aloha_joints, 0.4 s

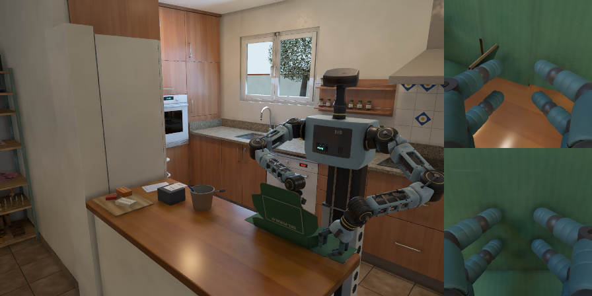R joints 74 15 -102 90 74 -74 -11, 415 -3 957, 0 0 -100, 0 100 0, 30, tips 19 -23 131, 19 23 131, -19 22 131, -19 -24 131. L joints 43 54 -61 94 88 -66 -61, 466 192 976, 1 -47 -88, -1 88 -47, 30, tips 19 23 131, 19 -23 131, -19 -23 131, -19 23 131. Torso joints 863. Base. Camera 1491 662 1627, -67 -70 -23, -72 69 -1
[0.759, 0.949, -1.066, 1.643, 1.539, -1.149, -1.072, 0.27, 0.019, 0.023, 0.131, 0.019, -0.023, 0.131, -0.019, -0.023, 0.131, -0.019, 0.023, 0.131, 1.289, 0.269, -1.785, 1.569, 1.285, -1.289, -0.201, 0.27, 0.019, -0.023, 0.131, 0.019, 0.023, 0.131, -0.019, 0.022, 0.131, -0.019, -0.024, 0.131, 0.863, 0.000, 0.000, 0.000]

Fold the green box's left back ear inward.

[0.736, 0.939, -1.112, 1.802, 1.446, -1.106, -0.897, 0.27, 0.018, 0.024, 0.131, 0.019, -0.023, 0.131, -0.019, -0.023, 0.131, -0.019, 0.023, 0.131, 1.276, 0.265, -1.792, 1.553, 1.280, -1.275, -0.210, 0.27, 0.018, -0.023, 0.131, 0.019, 0.023, 0.131, -0.019, 0.024, 0.131, -0.019, -0.022, 0.131, 0.863, 0.000, 0.000, 0.000]
